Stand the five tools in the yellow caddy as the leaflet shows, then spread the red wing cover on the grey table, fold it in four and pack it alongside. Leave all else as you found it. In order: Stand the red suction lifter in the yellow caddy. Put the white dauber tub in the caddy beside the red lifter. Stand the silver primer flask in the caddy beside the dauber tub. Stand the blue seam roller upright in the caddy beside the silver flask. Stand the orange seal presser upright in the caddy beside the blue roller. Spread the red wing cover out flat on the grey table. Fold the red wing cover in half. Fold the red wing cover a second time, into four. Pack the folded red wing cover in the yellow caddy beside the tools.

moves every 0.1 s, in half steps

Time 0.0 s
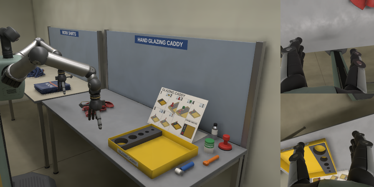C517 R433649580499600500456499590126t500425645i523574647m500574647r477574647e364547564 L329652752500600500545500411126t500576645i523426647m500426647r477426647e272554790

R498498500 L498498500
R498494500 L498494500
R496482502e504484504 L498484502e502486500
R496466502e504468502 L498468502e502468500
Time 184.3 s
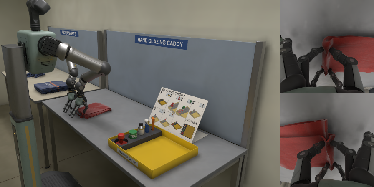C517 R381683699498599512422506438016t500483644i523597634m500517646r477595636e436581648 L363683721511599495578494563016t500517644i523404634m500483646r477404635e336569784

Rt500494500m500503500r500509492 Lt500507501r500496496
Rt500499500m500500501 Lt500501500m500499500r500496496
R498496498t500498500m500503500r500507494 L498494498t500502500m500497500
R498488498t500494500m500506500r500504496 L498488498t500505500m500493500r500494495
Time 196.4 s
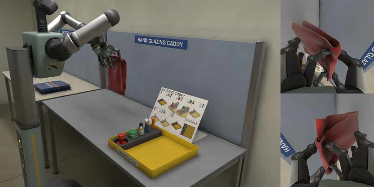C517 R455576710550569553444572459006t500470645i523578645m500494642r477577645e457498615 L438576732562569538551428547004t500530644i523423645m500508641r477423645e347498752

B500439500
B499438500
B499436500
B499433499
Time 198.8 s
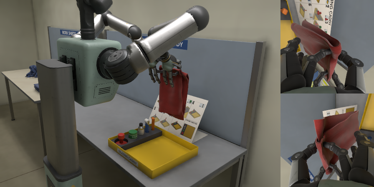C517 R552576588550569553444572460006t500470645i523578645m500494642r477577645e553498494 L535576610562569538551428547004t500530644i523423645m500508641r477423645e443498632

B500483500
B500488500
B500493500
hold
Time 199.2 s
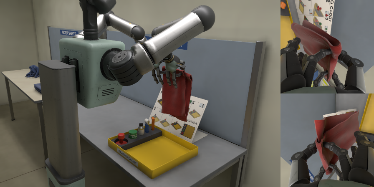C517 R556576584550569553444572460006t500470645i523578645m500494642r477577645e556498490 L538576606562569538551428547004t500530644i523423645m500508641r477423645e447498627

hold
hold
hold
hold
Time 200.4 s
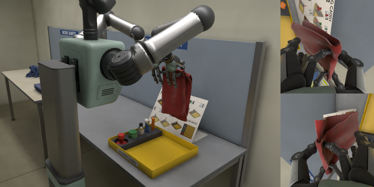C517 R556576584550569552443572459006t500470645i523578645m500494642r477577645e556498490 L538576606562569538551428547004t500530644i523423645m500508641r477423645e447498627

R511518473498500504500 L509518473498500504500
R522534456493500507500 L519534454495500508500
R528546442491498509500 L526546440493500509500
R526560444491498511500 L526558444491502511500
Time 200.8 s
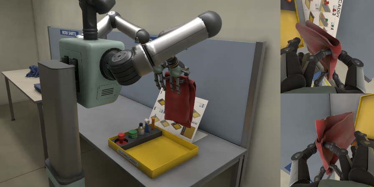C517 R560583576546574549440567456006t500470645i523578645m500494642r477577645e561504481 L542583598558574535555433549004t500530644i523423645m500508641r477423645e457501622

R518568456491498513500 L518568456489502513500
R508576477489500513500m500490495e519542486 L506576477489500513500e537542496
R499580492489500513500e515538510 L497580494489500513500e524544504
R490582499489498513500t500513497e514542517 L490582499489502511500
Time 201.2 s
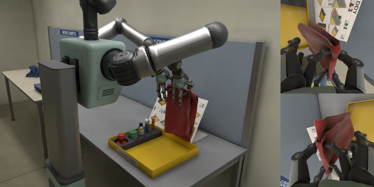C517 R563602569537583543434556450006t500470645i523578645m500494642r477577645e566513477 L545602591549583528563445555004t500530644i523423645m500508641r477423645e466509620

R488582497489498513500t500514496m500488493r500501500e514546517 L486582497491502511500
R483582488491500511500t500517495m500484490e512544517 L483580488491502511500t500473491
R478578480493500511500t500514496i500499501m500487493r500500501e509540515 L478576480491500511500
R470574475491500511500t500512497m500489494 L470574475491500511500m500526479
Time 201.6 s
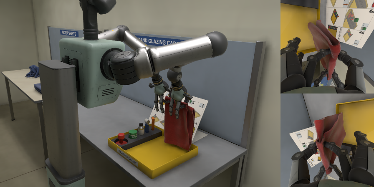C517 R559621566529589536429545446006t500471645i523578645m500495643r477578645e568522481 L541621588542588521567454558004t500529644i523423645m500507642r477423645e469520622

R467570473491500509500 L464570474491502511500t500473490m500527479
R459566470493498509500t500512497r500499500 L457566470491502511500
R453562465491498511500 L451562465491500511500
R450556461491500511500i500500499 L448556461491500511500
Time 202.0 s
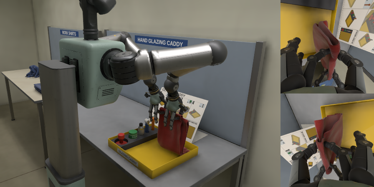C517 R550635559521593531426536443006t500471645i523577646m500495643r477577646e570530483 L532635581534593515571464560004t500529644i523423645m500507642r477423645e472530623

R448554459491500511500m500488493 L446554459491502511500e508536499
R446554459491498511500r500501500 L446552459491502509500e508534497
R446554459491498511500i500501500 L448552459491500509500
R446554459491500511500t500512497m500487493e501534512 L446554459491500511500
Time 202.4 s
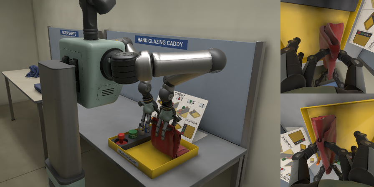C517 R538648550513596524424526440006t500472645i523577645m500495644r477578645e570538484 L520648572527596508574474562004t500529644i523423645m500507642r477423645e474538622

R448552459491500509500e499536510 L446552459491500511500m500528478
R448552459493500509500e499538506 L446552459491500511500
R446554459493500511500t500512497 L448554459491502511500
R448552459491498511500 L446552459491502511500
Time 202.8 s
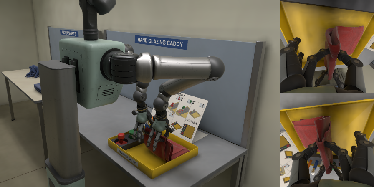C517 R529658542507598519423517439006t500472645i523578645m500496644r477578645e570546486 L510659564520598502576483563004t500529644i523423645m500507642r477423645e475548620

R448546459491498511500m500486492e497552494 L448544461491500511500
R448540459491500511500t500512497e495558485 L448538461491500511500
R450532461491500511500 L452532461491500509500
R453528465491498509500 L453528463493502509500
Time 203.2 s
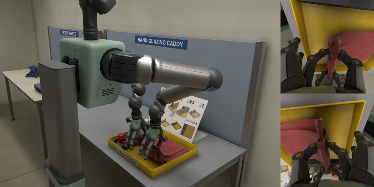C517 R516668532497599511422505437006t500472645i523577645m500496644r477578645e569557484 L498668554511599495577495563004t500528644i523423645m500506643r477423645e476557618

R459526468493498509500t500512497 L457524470493502509500
R468528475493500507500 L466528477493500509500m500529477
R477532484495500508500 L477534484493500507500e496524496
R485536490495500506500 L485536488495500506500
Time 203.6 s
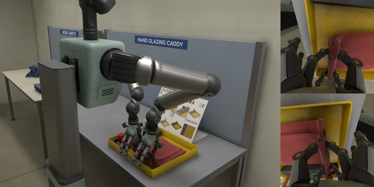C517 R510674527492599507423498437006t500473645i523577645m500496645r477578645e568563484 L492674549505599491578502563004t500528644i523423645m500506643r477423645e475563617

R491536493496500504500 L489534493496500504500
R492526495498500504500 L492526495496500504500
R494516497e497516492 L494516497
Re497514492 L496506500
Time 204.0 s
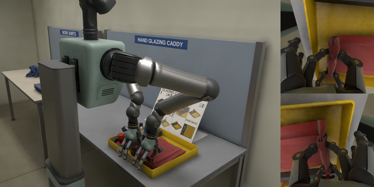C517 R509680526489599505423495437006t500473645i523577645m500497645r477578645e567568484 L491680548502599488578506563004t500528644i523423645m500506643r477423645e474568616

hold
hold
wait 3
R500500500
hold
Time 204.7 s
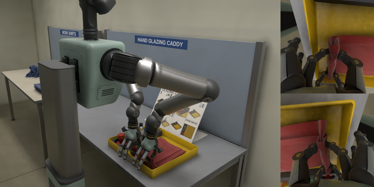C517 R509681526489599505423495437006t500473645i523577645m500497645r477578645e567569483 L491681548502599488578505563004t500528644i523423645m500506643r477423645e474568616

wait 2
Ri500503499m500488493r500502499 Lt500475491i500497499m500525480r500497499
Rt500510498i500512494m500502498r500512493 Lt500482496i500490495m500507494r500490496
Rt500507500i500514492m500517501r500516491 Lt500490500i500482490m500484502r500483491
Rt500506500i500521485m500521502r500521486 Lt500493501i500482489m500476504r500481488
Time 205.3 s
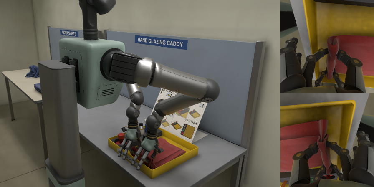C517 R509681526489599505423495437009t500475645i523586641m500502645r477586641e567569483 L491681548502599488578505563007t500526645i523414641m500501643r477415641e474568616

Rt500505500i500516488m500520501 Lt500493500i500487491m500476503r500485490
Rt500504500m500515501r500510492 Lt500495500i500490492m500480502r500489491
Rt500502500m500505500 Lt500496500m500484501
Rm500500501 Lm500486501
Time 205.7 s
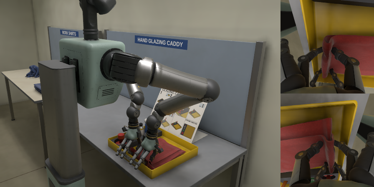C517 R509681526489599505423495437024t500480645i523602630m500522646r477601630e567569483 L491681548503599489577505563020t500520645i523400631m500483646r477399631e474568616

R498494500t500495500i500501499m500502500 L492494495t500503500m500484501
R498486500t500491500m500506500 L492486495t500508500m500482500
R498472500t500491500m500507500 L494472495t500511500m500480500
R498454502500500498500m500505500 L496456498502500498500m500483500
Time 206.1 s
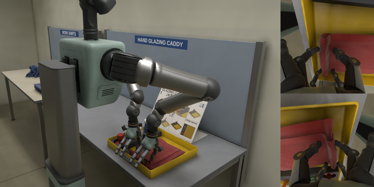C517 R509678526489599505423495437034t500474645i523602629m500526647r477602630e567567483 L491678548502599488578506563039t500524645i523398629m500468646r477398629e474566617

R502440504503500494500 L499440506505500494500t500505500m500491500
R508430503505500490500 L503430514507500491500m500506501
R524428502507500489500 L505430529509500489500m500511501e501440514
R544434502509500489500 L507436549511500489500m500511501e492434523
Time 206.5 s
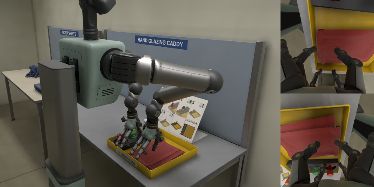C517 R513664527495599509423502437039t500471645i523602629m500528647r477602630e570558481 L492664551509599493578498563047t500529645i523398629m500465647r477398629e475556619

R562442502509502489500 L514442566511498489500m500507500
R576448499509502489500 L515450576509498489500
R583452498507500489500e505454426 L514454582507500489500
R581454498507500491500e499456428 L514456584507500491500
